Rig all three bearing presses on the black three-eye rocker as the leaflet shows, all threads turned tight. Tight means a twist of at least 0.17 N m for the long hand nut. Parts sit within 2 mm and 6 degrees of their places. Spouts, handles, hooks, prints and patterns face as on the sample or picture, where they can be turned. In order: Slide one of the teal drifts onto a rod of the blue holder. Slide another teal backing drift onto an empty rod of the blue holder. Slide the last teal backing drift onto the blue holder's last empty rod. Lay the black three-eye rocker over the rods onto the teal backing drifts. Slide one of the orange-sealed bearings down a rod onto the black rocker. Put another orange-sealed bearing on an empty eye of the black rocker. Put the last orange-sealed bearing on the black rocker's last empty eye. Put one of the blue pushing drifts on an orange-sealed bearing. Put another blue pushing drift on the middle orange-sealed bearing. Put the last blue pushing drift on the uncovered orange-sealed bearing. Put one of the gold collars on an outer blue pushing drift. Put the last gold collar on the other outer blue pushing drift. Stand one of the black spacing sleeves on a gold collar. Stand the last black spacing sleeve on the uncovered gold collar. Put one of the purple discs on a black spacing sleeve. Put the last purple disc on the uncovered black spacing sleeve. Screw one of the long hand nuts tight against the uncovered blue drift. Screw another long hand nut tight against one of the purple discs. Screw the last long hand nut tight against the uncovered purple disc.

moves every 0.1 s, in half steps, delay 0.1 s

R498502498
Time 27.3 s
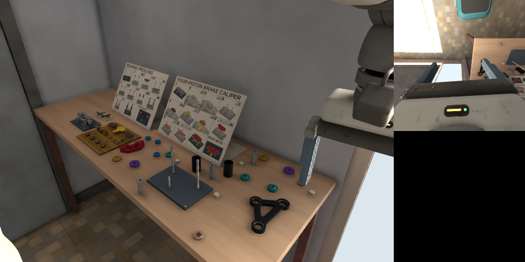C528 R544556310500600499422500563110e453481275

B503500500
B512500500
B523500500
B533500500
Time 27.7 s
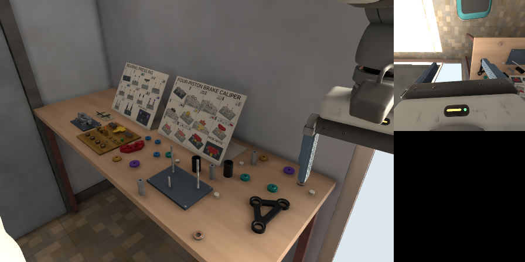C528 R545555312500600499422500563110e454481276

B537500500
B537500500
B532500500
B524500500
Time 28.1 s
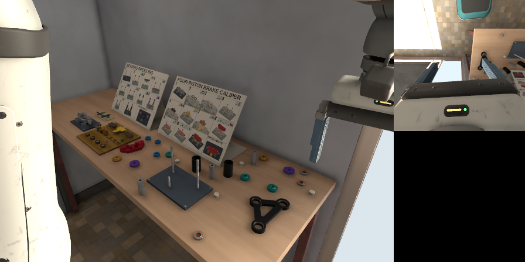C528 R556556323499600499422500563110e469482290

hold
hold
hold
hold
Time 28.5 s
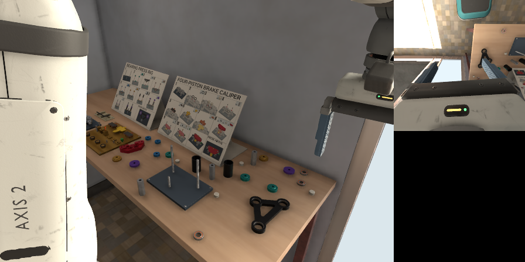C528 R558556327500600499422500563110e473482295

hold
hold
hold
hold
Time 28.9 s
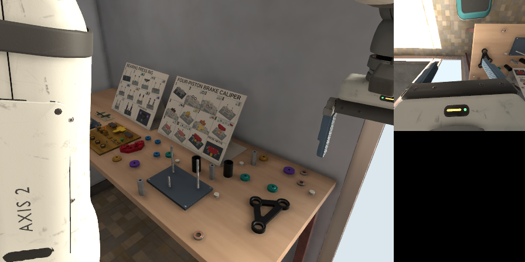C528 R558556327500600499422500563110e473482295

R498500500
hold
hold
R496508513498502502460
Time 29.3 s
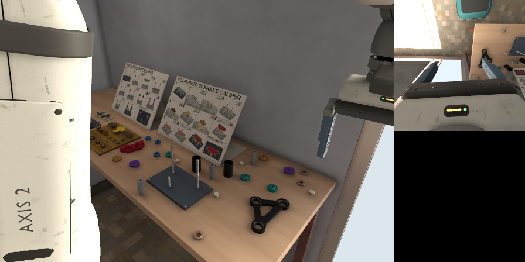C528 R558556327500600499422500563110e473482295

R493520531495504505460
R489536555490508509460
R484548572488512512460
R480558584486514514460
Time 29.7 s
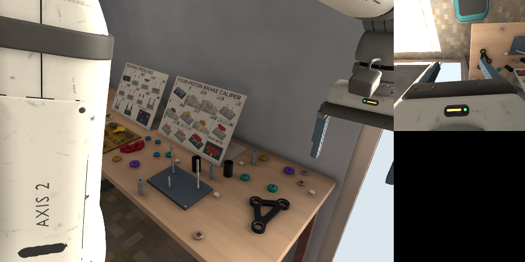C528 R556561334495600495425500566093e476483298

R479562590485516516460
R478564594485516516466
R476564593487516516500
R476562593487516516500
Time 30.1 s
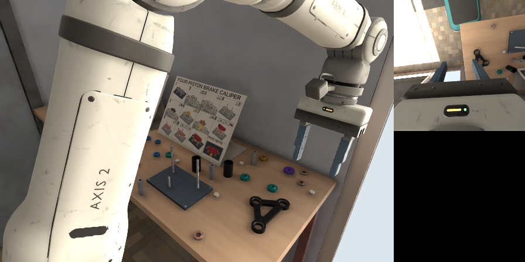C528 R553572350485598486432500573062e487488309

R479562592487516518500
R479560588487516518500
R481556580489514516500
R484540560494510511500
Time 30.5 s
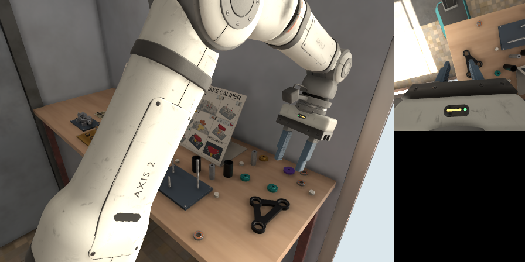C528 R548586371470593478441500581046e498498325

R489526541497506508500
R495512519
R499504506500502502500
R500500500
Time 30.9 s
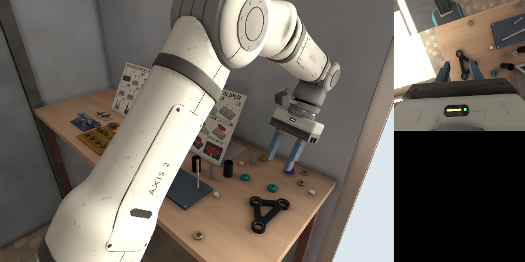C528 R546591379465591476444500583046e503505333

hold
R500502502
R502512511500506500500
R509526522498512502500
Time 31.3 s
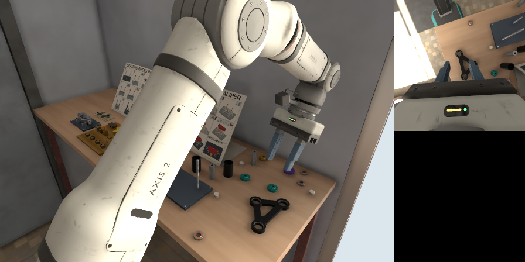C528 R546591379464590477445500584046e503505334

R515548541495522505500
R520564560494532509500
R523580571496538512500
R524586575498538512500
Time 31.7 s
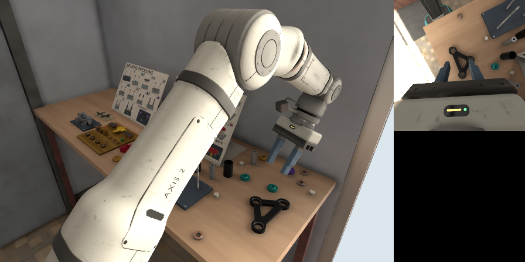C528 R549601389457588481461501592046e510514340

R524588577498540512500
R524588577498542512500
R523586571500542512500
R520580560500538512500
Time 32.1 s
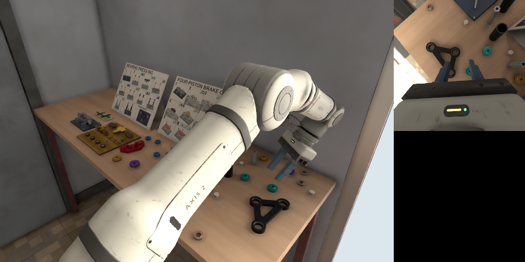C528 R554619404445583492488501599046e521534349

R515562543500528510500
R510542528501518506500
R504520513502510502500
hold
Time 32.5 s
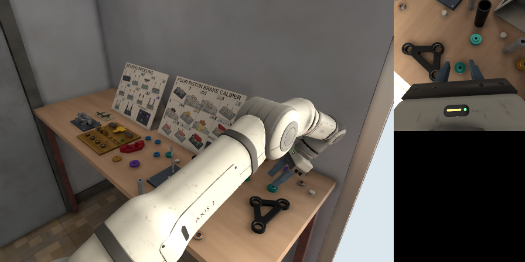C528 R556631412440580502505501600046e527551353

hold
hold
R500514498
R500530498
